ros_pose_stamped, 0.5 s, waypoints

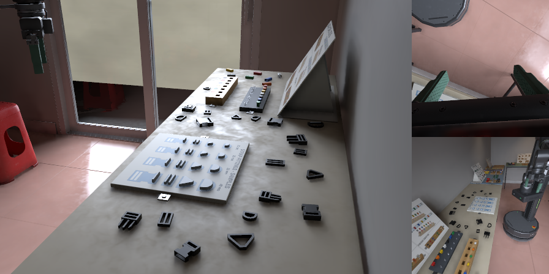R 349 343 226, 0 0 -100, 0 100 0, 110. Base. Camera 475 -732 457, 27 87 -41, 96 -29 0
pose: {position: {x: 0.3490, y: 0.3434, z: 0.2264}, orientation: {x: 0.000, y: 1.000, z: -0.001, w: 0.000}}
gripper: {position: 0.1100}
base: {forward: 0.0000, left: 0.0000, turn_left: 0.000}

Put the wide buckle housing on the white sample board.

pose: {position: {x: 0.3495, y: 0.3430, z: 0.2262}, orientation: {x: 0.000, y: 1.000, z: -0.001, w: 0.000}}
base: {forward: 0.0748, left: 0.1421, turn_left: -0.194}
